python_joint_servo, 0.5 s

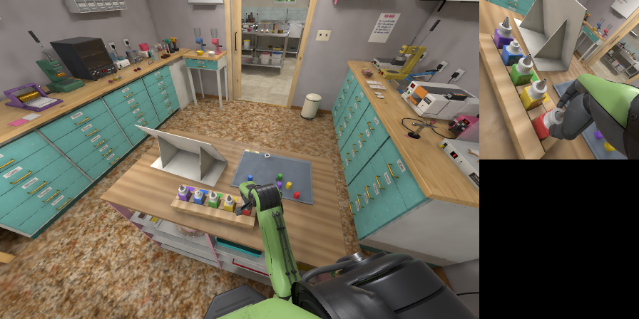R joints -1 -2 131 -93 -3, 435 -146 119, 0 0 -100, 100 4 0, 22, tips 14 21 124, 16 72 126, 7 45 69, -10 42 61. Torso joints 793. Base. Head -17 46. Camera 127 -24 709, 66 -21 -72, -30 -95 0
arm.servo_j([-0.017, -0.027, 2.278, -1.615, -0.045])
arm.gripper.move(0.022)
arm.move_thumb(0.014, 0.021, 0.124)
arm.move_index(0.016, 0.072, 0.126)
arm.move_middle(0.007, 0.045, 0.069)
arm.move_ring(-0.010, 0.042, 0.061)
torso.move(0.793)
base.move(0.000, 0.000, 0.000)
head.move(-0.301, 0.801)

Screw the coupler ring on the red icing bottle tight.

arm.servo_j([-0.017, -0.026, 2.278, -1.615, -0.045])
arm.gripper.move(0.000)
arm.move_thumb(0.002, 0.039, 0.124)
arm.move_index(0.028, 0.054, 0.124)
arm.move_middle(0.007, 0.045, 0.068)
